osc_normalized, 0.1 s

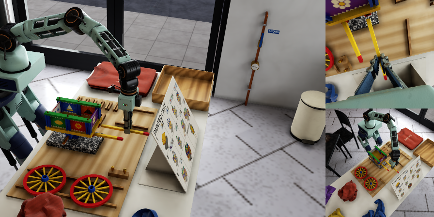R 644 -212 108, 0 0 -100, 1 100 0, 8. Base. Camera 955 -1403 1070, -12 81 -57, 98 19 7

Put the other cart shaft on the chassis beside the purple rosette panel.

[-0.009, 0.004, 0.000, 0.000, 0.000, 0.000, 1.00, 0.000, 0.000, 0.000]
